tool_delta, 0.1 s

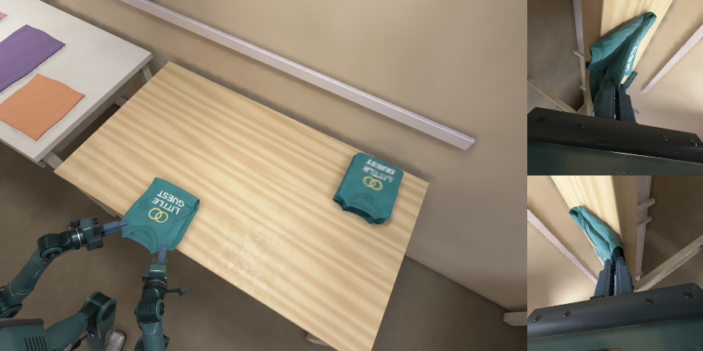R -304 1014 242, -6 39 92, -20 90 -39, 5. L -447 993 321, 81 36 45, 20 -91 38, 4. Base. Camera 1844, 3 89 46, 100 -3 0

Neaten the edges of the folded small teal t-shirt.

R495504503500500500499 L505498497500500500498
